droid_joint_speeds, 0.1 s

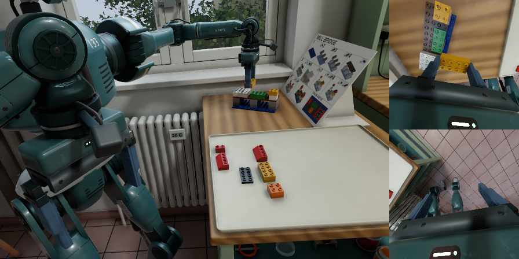R joints 78 44 -58 119 -86 115 -106, 376 -178 1075, 0 0 -100, 0 -100 0, 110. L joints 93 104 -92 89 -91 92 -7, 281 629 990, 1 0 -100, 14 -99 0, 62. Torso joints 418. Base. Camera 636 -314 1315, -50 73 -47, 84 53 -9

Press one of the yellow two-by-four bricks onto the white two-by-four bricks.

[0.01, 0.00, 0.01, -0.01, 0.01, 0.01, 0.00, 0.00, 0.11, 0.12, -0.05, -0.57, -0.03, 0.03, -0.87, 0.52, -0.006, 0.000, 0.000, 0.00]
